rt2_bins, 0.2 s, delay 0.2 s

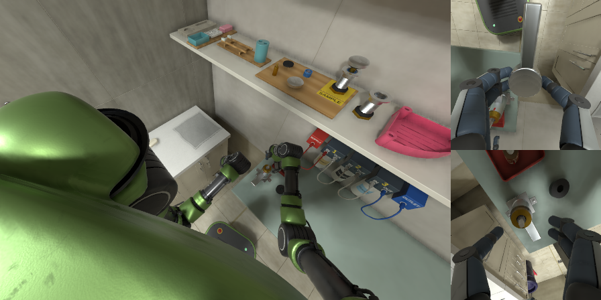R 573 17 179, -4 -5 -100, -61 -79 7, 74, tips 0 -46 146, 12 44 147, -12 45 147. L 380 194 190, -2 -6 -100, 26 96 -6, 41, tips 0 30 145, 12 -29 146, -12 -27 146. Base. Camera 92 37 976, 45 28 -85, 52 -85 0

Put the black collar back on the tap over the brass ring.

0 120 100 109 129 128 137 104 128 128 128 128 128 128 128 128 128 128 128 128 128 128 128 202 128 128 128 128 128 128 128 128 128 128 128 128
